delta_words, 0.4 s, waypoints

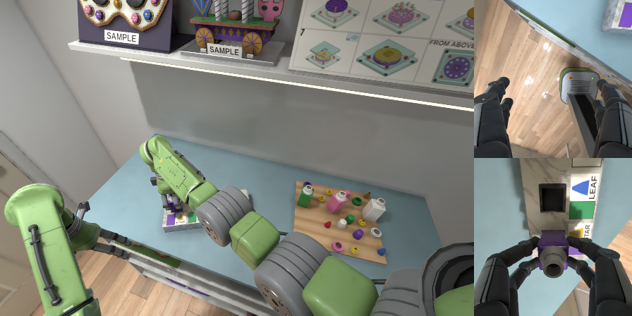R -236 667 441, 0 100 0, 14 0 -99, 38, tips 18 -26 146, 18 28 146, -18 27 146, -18 -27 146. L -390 601 217, 0 100 0, 99 0 17, 126, tips 18 74 147, 18 -74 147, -18 -74 147, -18 74 147. Base. Head -10 45. Camera 766, 0 71 71, 100 0 0

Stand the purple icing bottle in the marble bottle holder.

R down 8 tipaway 0 close 13t500503499i500496499m500496499r500504499 L right 0 tipaway 0 B500500500
